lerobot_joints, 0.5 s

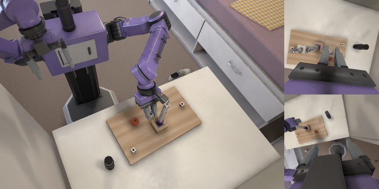R joints 156 24 78 71 -2 -132 99, 428 -101 473, 38 10 -92, 2 -99 -10, 94. L joints 135 31 64 79 78 96 19, 617 183 262, 43 5 -90, 11 -99 0, 20. Torso joints 719. Base. Camera 895 -52 1042, -42 27 -87, 41 91 8
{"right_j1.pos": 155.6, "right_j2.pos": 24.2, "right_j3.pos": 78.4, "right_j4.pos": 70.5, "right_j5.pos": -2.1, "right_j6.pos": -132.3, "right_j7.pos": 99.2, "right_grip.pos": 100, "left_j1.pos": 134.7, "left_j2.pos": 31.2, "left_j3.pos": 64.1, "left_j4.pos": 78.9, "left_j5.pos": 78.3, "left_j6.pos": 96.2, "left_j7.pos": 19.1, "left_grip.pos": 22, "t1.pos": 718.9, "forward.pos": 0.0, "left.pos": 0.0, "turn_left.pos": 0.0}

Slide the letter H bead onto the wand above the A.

{"right_j1.pos": 155.6, "right_j2.pos": 24.0, "right_j3.pos": 78.4, "right_j4.pos": 70.4, "right_j5.pos": -2.1, "right_j6.pos": -132.3, "right_j7.pos": 99.2, "right_grip.pos": 100, "left_j1.pos": 142.1, "left_j2.pos": 31.7, "left_j3.pos": 60.8, "left_j4.pos": 67.1, "left_j5.pos": 79.4, "left_j6.pos": 107.1, "left_j7.pos": 1.6, "left_grip.pos": 0, "t1.pos": 718.9, "forward.pos": 0.0, "left.pos": 0.0, "turn_left.pos": 0.0}
